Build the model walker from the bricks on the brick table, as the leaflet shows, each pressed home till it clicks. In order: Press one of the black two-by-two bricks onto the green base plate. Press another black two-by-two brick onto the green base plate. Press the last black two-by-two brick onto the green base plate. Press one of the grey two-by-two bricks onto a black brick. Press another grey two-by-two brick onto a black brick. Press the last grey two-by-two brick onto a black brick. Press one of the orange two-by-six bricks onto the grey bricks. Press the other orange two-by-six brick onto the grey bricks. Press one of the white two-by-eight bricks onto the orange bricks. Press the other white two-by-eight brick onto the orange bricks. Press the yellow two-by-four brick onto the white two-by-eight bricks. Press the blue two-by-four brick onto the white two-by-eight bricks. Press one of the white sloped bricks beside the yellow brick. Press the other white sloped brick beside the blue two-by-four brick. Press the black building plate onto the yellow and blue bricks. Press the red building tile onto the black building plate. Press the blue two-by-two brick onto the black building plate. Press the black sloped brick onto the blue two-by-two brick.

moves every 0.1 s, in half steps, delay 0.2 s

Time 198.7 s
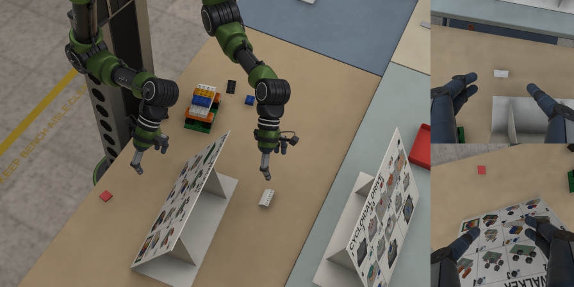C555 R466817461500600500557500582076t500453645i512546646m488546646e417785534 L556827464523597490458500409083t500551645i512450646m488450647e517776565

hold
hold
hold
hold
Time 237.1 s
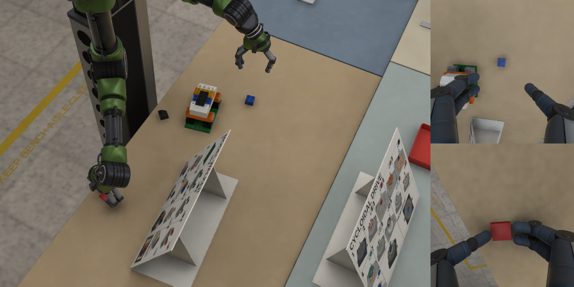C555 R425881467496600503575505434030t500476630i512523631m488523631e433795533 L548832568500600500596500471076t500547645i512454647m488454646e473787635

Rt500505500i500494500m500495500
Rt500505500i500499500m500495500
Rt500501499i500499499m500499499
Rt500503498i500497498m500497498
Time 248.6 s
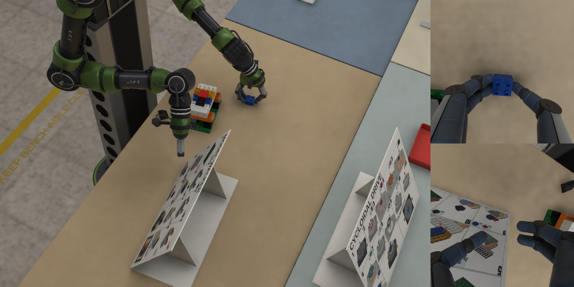C555 R485842489496600505500495600044t500469629i512530630m488530630e404791525 L548877568500600500596500471028t500523646i512478648m488478647e476789632

R476496435493538496500 L479430488501500503500i500525489m500525489
R481498456494526498500 L454416474504500506500t500470485i500527489m500527489
R489498475496514499500 L428408458507498511500
L408406447507496511500
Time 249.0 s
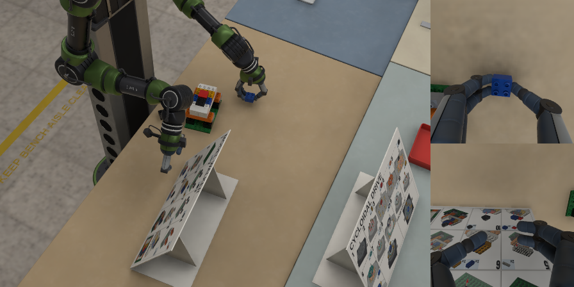C555 R480841474499600502530498595044t500469629i512530630m488530630e410792531 L547871568500600500596500471025t500520644i512478647m488478646e475789633

L396406441505494510500
L387408440503494510500
R500500500 L381416440499496508500
L376426442498500506500
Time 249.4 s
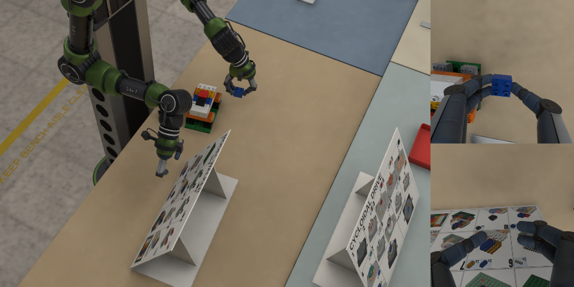C555 R478841471500600500536500593044t500469629i512530630m488530630e411792531 L534856560495600503596505472025t500520644i512478647m488478646e484788641

L378438448497502501500
L387452453498504495500
L409476462496504492500
L431500472
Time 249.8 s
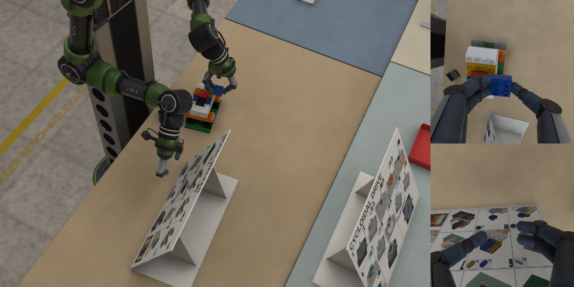C555 R479841471500600500536500593044t500469629i512530630m488530630e411792531 L515844551493600503596507473025t500520644i512478647m488478646e498790640

L458518486497502497500
L479524493
L494520500
hold
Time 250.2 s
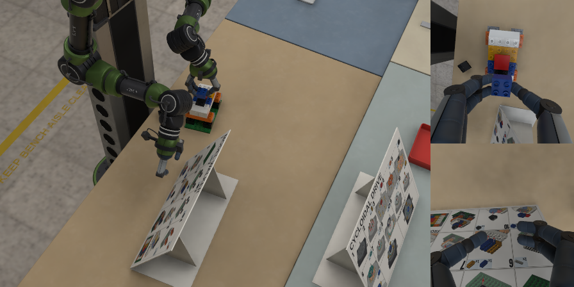C555 R479841471500600500535500593044t500469629i512530630m488530630e411792531 L503842546497600501596503471025t500520644i512478647m488478646e506792634

hold
hold
hold
L500508500502500501500
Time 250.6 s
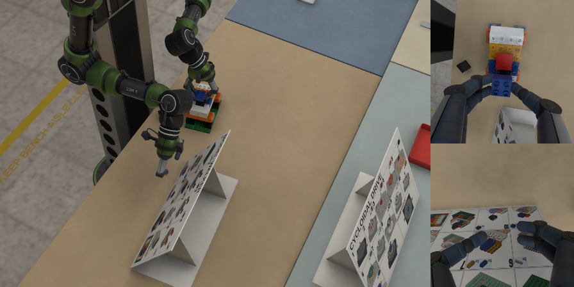C555 R479841471500600500535500593044t500469629i512530630m488530630e411792531 L502844545497600500596503471025t500520644i512478647m488478646e506792634

L501516503503500503500
L501522503
L501522504t500471486i500528488m500527488
L501518504
L501516504
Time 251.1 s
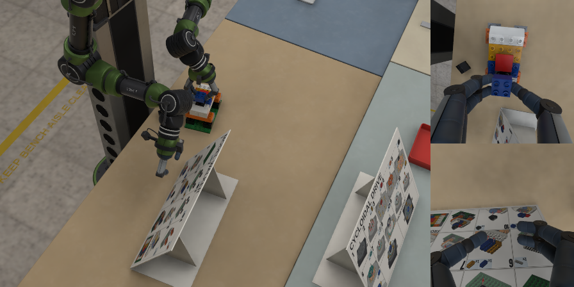C555 R479841471500600500535500593044t500469629i512530630m488530630e411792531 L502846546496600502596504471025t500520644i512478647m488478646e506792634

L499512502
L500510500
L500512500
L500516500
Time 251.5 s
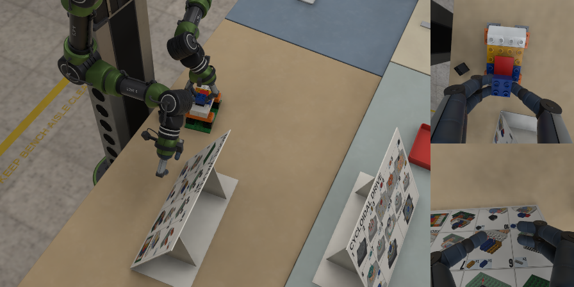C555 R479841471500600500535500593044t500469629i512530630m488530630e411792531 L502849546496600502596505471025t500520644i512478647m488478646e506792634

L500520500
L500522500
L500520500
L499518502t500470485i500527490m500526490
